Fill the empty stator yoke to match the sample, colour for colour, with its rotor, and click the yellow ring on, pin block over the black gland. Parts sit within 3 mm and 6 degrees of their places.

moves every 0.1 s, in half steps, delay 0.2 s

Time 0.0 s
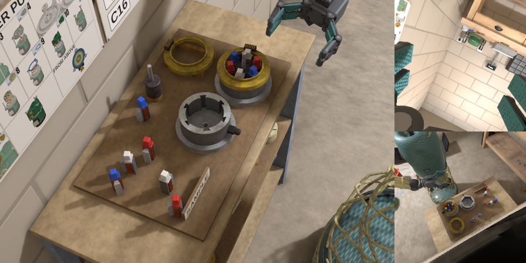C555 R542702444438513422579514440112e638610549

hold
B500500504
B500500515
B500500529
R497500496 B500500543
B500500554
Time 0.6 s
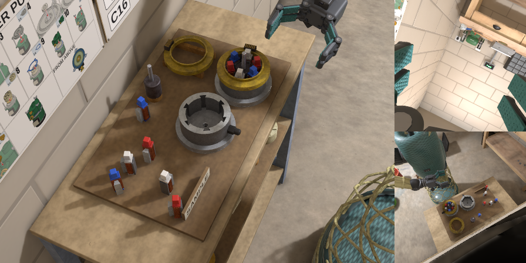C555 R541702439442513420581514443112e632610549

B500500563
R500500498 B500500570
B500500573
B500500572
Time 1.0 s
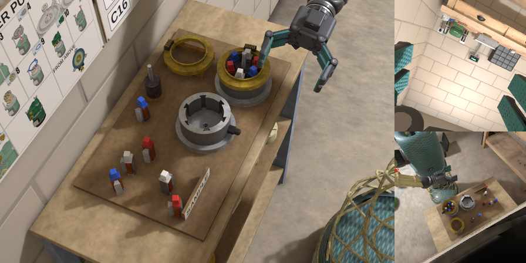C555 R537702418458513410590514459112e606610543

B500500569
B500500563
R500500500 B500500554
B500500542
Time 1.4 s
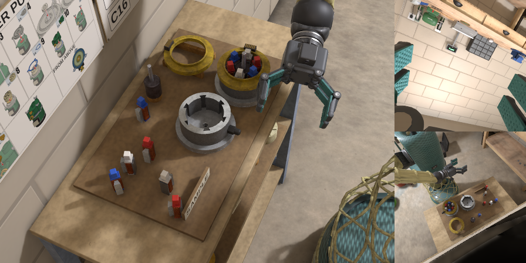C555 R537702394477513404597514479112e579610530

B500500528
B500500514
R501500504
hold
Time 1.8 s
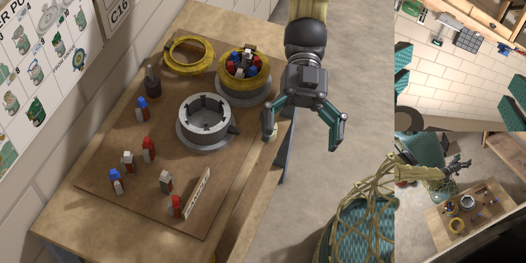C555 R539703384486513402598514488112e568610524

hold
hold
R499502504505496503460
R496504513511492506460
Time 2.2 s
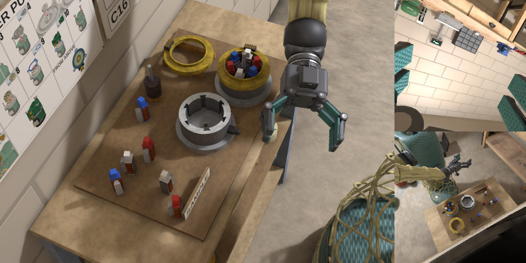C555 R539703384486513402598514488112e568610524

R492506524518488511460
R489508530523486516460
R488510535527484518460
R488512537531482517472
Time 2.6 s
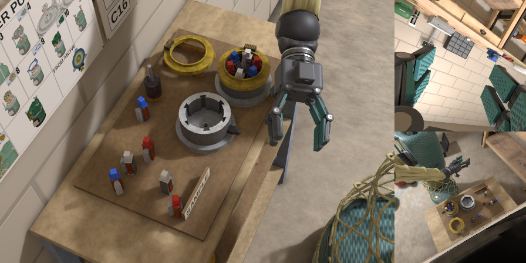C555 R537704388492522403598522497063e571609526

R488512537531482517500e556426434
R488510535531484515500
R488512535533484515500
R488512537533484515500
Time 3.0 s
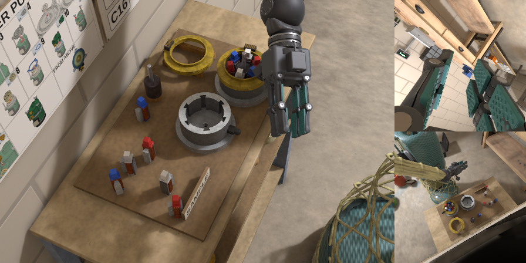C555 R534706397501544410593534517030e585594515

R488512537533486515500
R488510535533486515500
R488510535533486515500
R486512537535488514500
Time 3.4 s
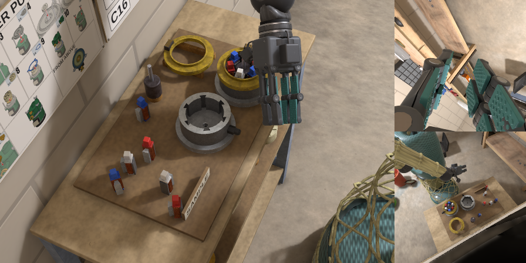C555 R531709406504565424585538536030e595582496

R488512537535488512500
R488512537535490512500
R488512537535490512500e538480390
R488510537535490512500
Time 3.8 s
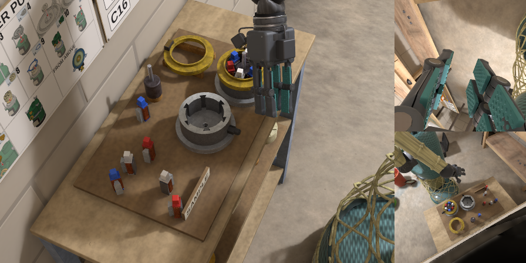C555 R528711414502582442578535553030e604575476

R488510537535492512500e531490416
R488512537535494512500e519494466
R486512539537494512500e509498503
R486512539537494514500e506500509
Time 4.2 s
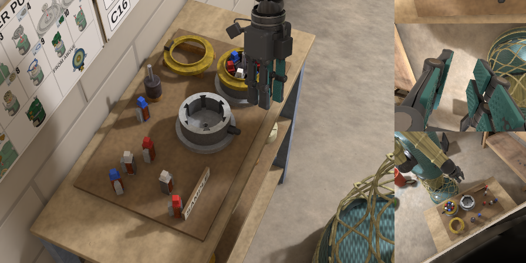C555 R526713421497593462572528564030e609573461

R486510537535496514500e504498501
R488508535535498514500e501498494
R488510537535498512500e500500486
R486512539535498512500e498502476
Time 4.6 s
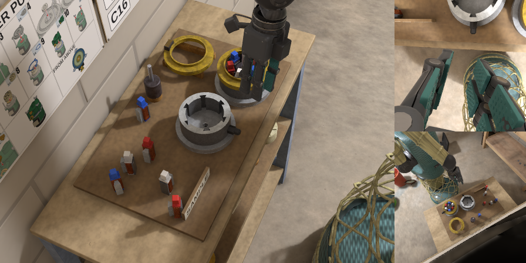C555 R523715430489598487567517572030e610573463

R486510537535500514500e497502468
R489508534533502515500e498502462
R492506528526502510500e498504464
R495504517517500507500e497504472
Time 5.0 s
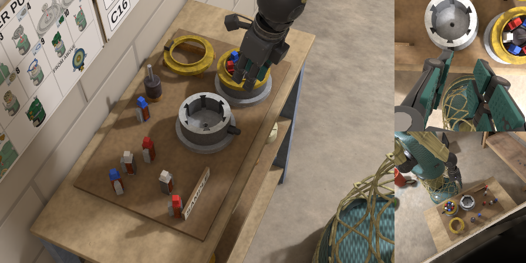C555 R519717438478597512565505576030e610573459

R497502509509500505500e499502484
R500502502
hold
hold
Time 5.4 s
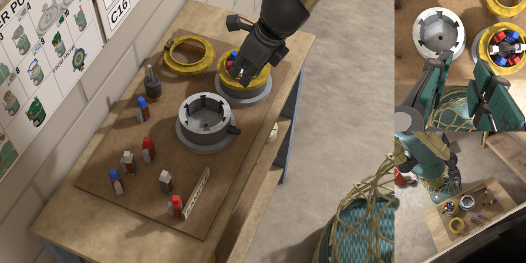C555 R518718442474594522565500576030e610574454

hold
hold
R485506494500498500500
R468514489500494500500
R442526481500488500500
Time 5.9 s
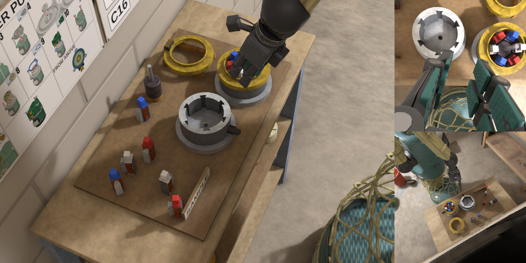C555 R518718442474594522565500576030e608574453

R423534474500484500500e420528493
R412540472500482500500e408536495
R408540471500482500500e410540495
R410540468500482500500e412542496
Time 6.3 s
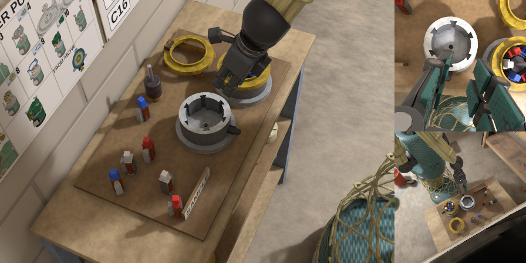C555 R504724437472594520558500582030e592580452

R410540468500480502500e416544498
R408540471500480502500e419548501
R408540471500480502500e421552503
R410540470498482502500e424552505
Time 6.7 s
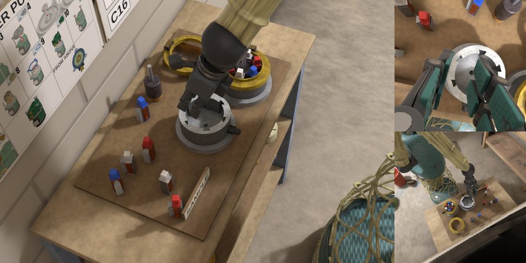C555 R487732431471594516547499588030e577587452

R416536471498484502500e430550508
R436528478500486502500
R457518487500490502500
R481506493
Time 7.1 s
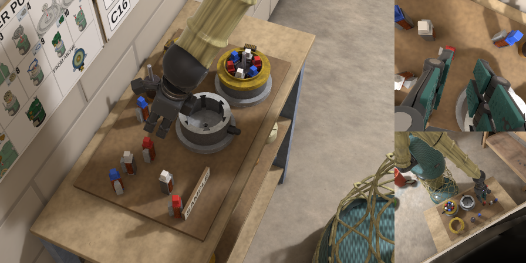C555 R466742424469594512534500594030e558601454

R496500499
hold
hold
R492506503
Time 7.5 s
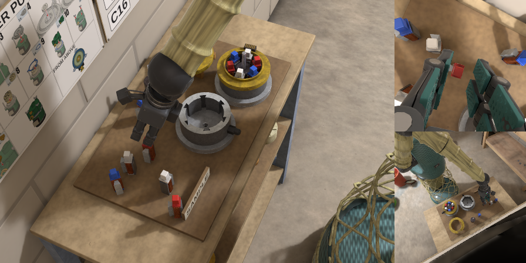C555 R462744423468594511531500595030e556602454

R485514505
R483524505500502500500
R485530505
R492524501500502500500
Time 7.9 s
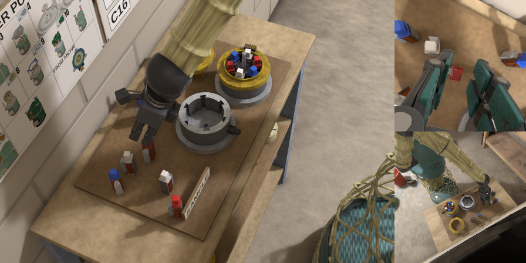C555 R460746424468594511531500595030e553605454

R498516500
R500508502
hold
hold
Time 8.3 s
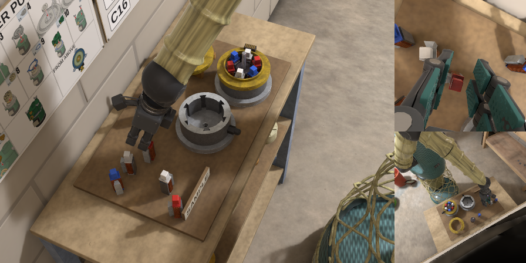C555 R458751424468594511532500595030e551607452

R500500498500500500478
hold
hold
hold
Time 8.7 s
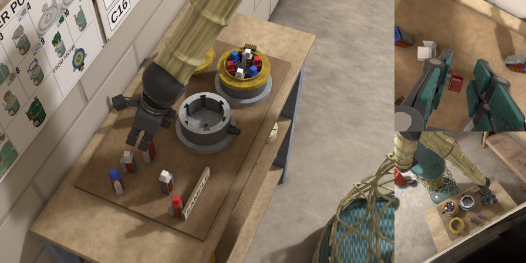C555 R458751424468594511532500595024e551607452

hold
hold
R502490500500496500500
R502478500500492500500
R504456501500488500500e517480542
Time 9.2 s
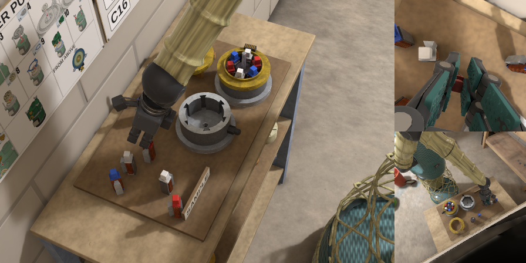C555 R458751424468594511532500595014e551607452

R511436504500484500500e528470558
R532430509500480500500e543458562
R555436515500480500500e555452560
R576448520500480500500e564450554
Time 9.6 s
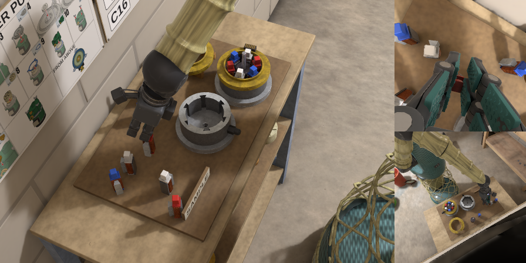C555 R460740425467594508522500598014e558600463

R589462524500480500500e567452552
R593474525500480498500e567458550
R591482523502480498500e561466547
R574492520502484498500e547476539
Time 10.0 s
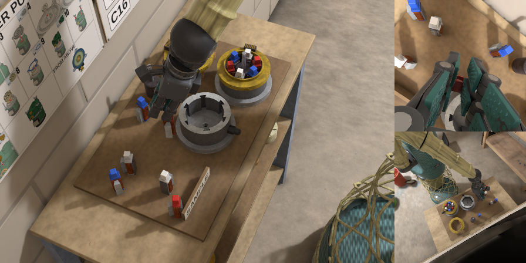C555 R477730430465594503507500600014e572590473

R555502515500488498500e531486525
R532510507500492498500e512496512
R513512504e500500502
Re496502499
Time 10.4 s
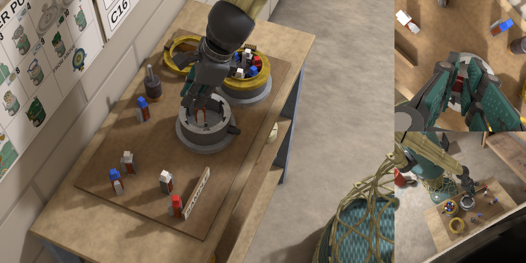C555 R492729434466594499495500600014e580586478

R500502500
hold
hold
hold
hold
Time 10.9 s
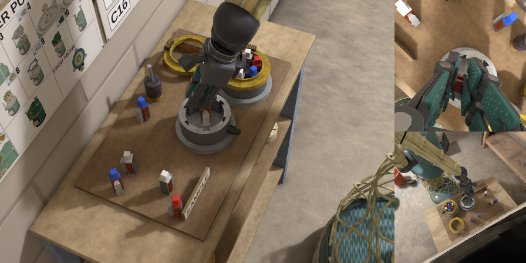C555 R492730434466594499495499600014e579586478

R501498496
hold
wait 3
R498502500
R498506500
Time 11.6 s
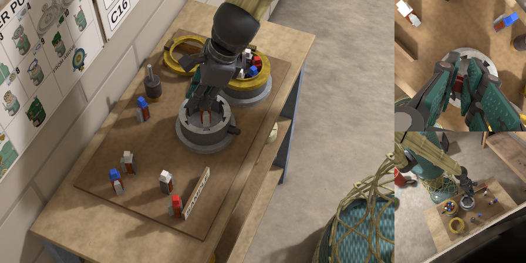C555 R492730434466594499495499600014e580586478

R500512500
R502514500
R502518500
R500522500
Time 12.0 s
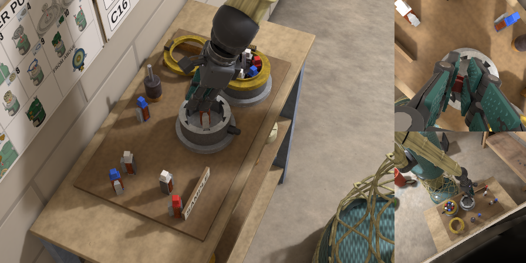C555 R492733434466594499495499600014e578586476

R500534500e481510473
R500542500e477512461
R500542498e478512453
R500536498e481512457
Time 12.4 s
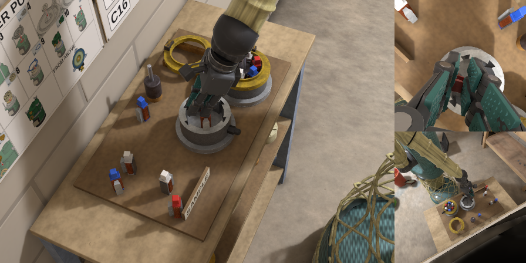C555 R492739434466594499495500600014e576588472

R502526498e485510470
R500516500e489506484
R500506498e495502493
Re498502498
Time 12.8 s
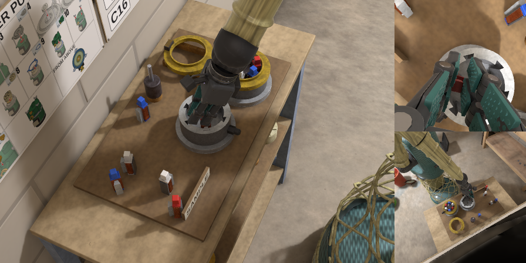C555 R492746434466594499495499600014e571590462

hold
hold
R502502498500498500510
R500502498500498500503
R500502498
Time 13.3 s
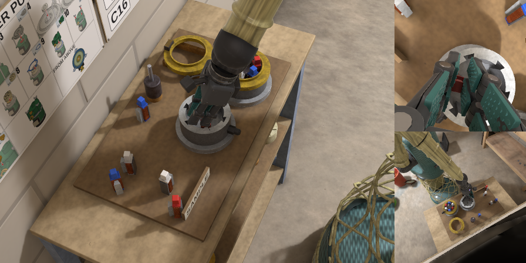C555 R492746434466594499495499600014e571590462

R500500500
hold
hold
hold
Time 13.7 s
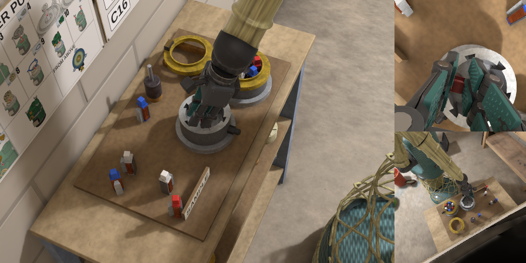C555 R492747433466594499494499600017e570591462

hold
R500488500
R500476500
R496462503500498500500e516490550
R489458508500494500513e514496573
R472470517500484500500e496512596
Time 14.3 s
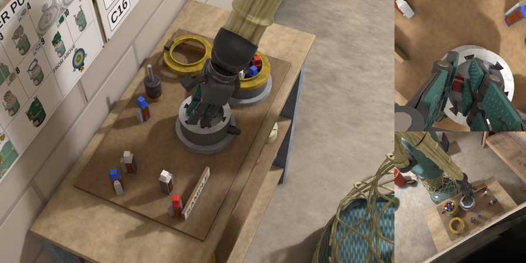C555 R492744433466594499494499600017e572590465

R457488523500474500500e473532616
R444502530498468500500e461552628
R441508532498464500500
R441510534500462500500
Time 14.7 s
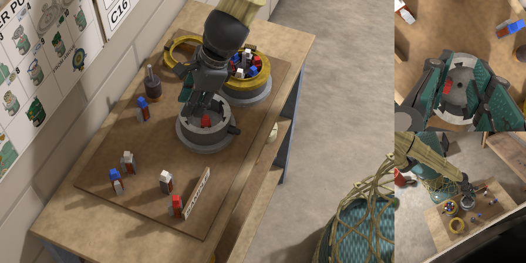C555 R485738437466594494479499598030e569595492

R439510533500462500500
R439512533500464500500
R441512532500464502500e469590596
R442510532500464502500e474590587
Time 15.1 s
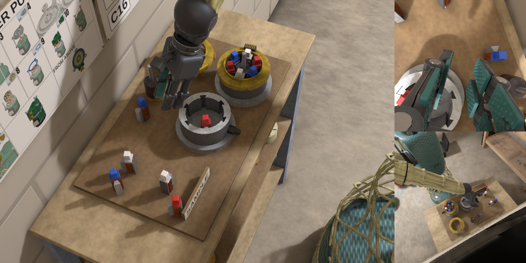C555 R473740444470594485456500590030e562608512

R444510532498466500500e477582569
R457508523498474500500e481562546
R472506515500482502500e489542528
R487500506500490502500e496520513
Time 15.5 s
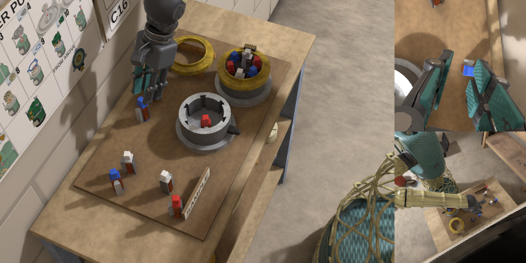C555 R459743452476594476432501573030e555631533

Re498504502
hold
hold
R494508491
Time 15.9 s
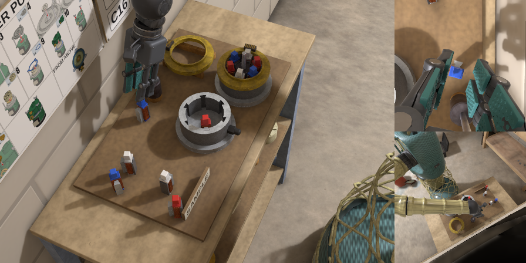C555 R457743454477594475427500568030e554633534

R489516486
R487524484
R490528489
R495526495
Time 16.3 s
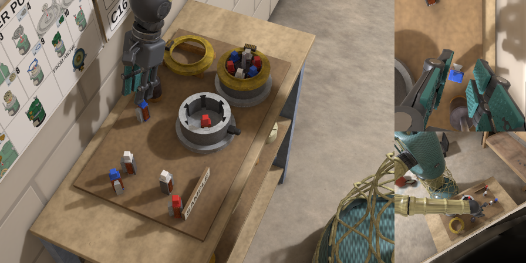C555 R456745452476594475427500569030e552634533

R498518498
hold
R500502500
R500500498500498500478
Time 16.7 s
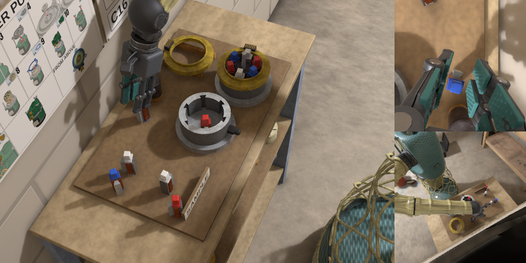C555 R454751450476594475427500569030e549636530

hold
R500500500
hold
hold
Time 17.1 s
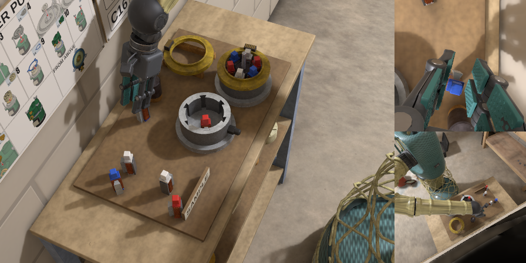C555 R454751450477594475427500568014e549637531

hold
R502492500500502500500
R502482500500506500500e508490499
R502458498502508500500e516478497
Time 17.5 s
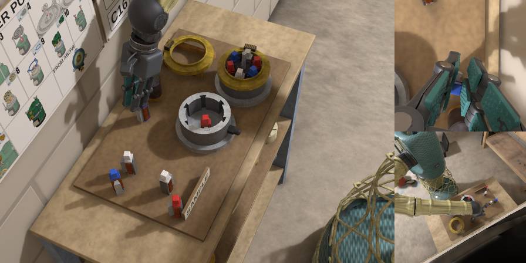C555 R454751450477594475427500568014e549637531

R506440497502510500500
R524430488500510500500
R543434479500512500500
R562446469500512500500
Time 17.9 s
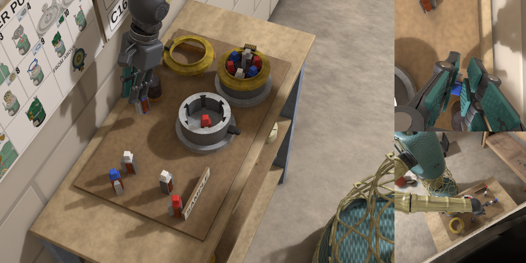C555 R455741450475594477431500573014e552632530

R575456461500512500500e545434478
R581460460500512500500e546434474
R579462461500510500500e546436470
R571472464502510498500e539446469
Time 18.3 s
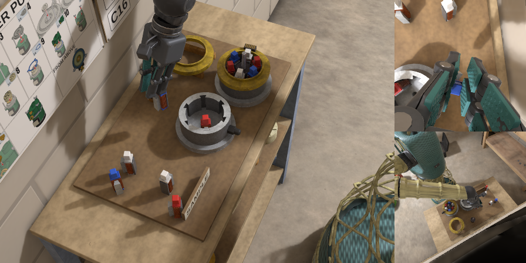C555 R469730443472594479439500579014e562617526

R558486470500508498500
R536508482500504498500
R515524493500502500500
R504526497
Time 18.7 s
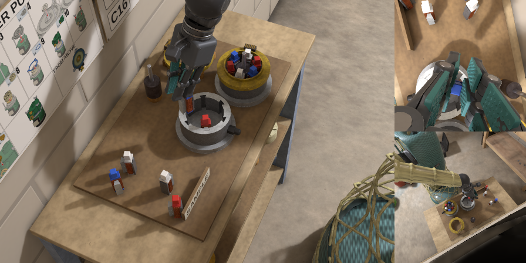C555 R483725436471594481444500583014e571605519

R500516498
R500506500
hold
hold
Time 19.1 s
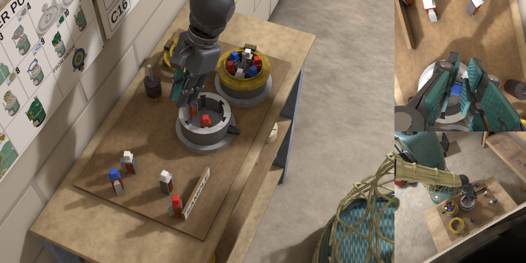C555 R484730436471594481445499583014e569604516

R500498498
R502500498
R502504500
R502506500
R502510500
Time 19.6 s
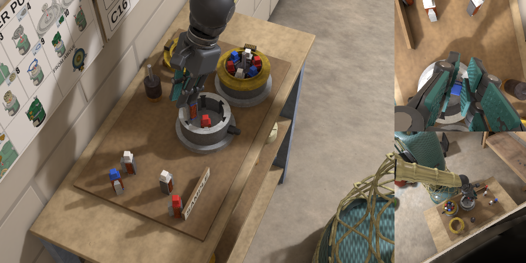C555 R484730435471594481444499583014e569604515

R502514500
R502518500
R500522500
R500532500e480510489
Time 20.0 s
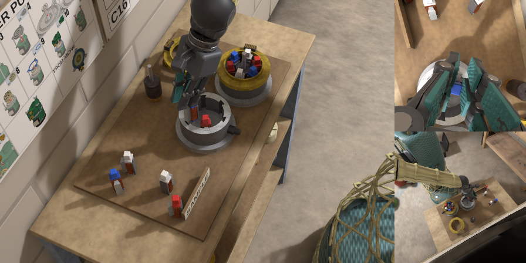C555 R485732435471594481445500583014e568604514

R500542498
R500544498
R500538498
R502526498
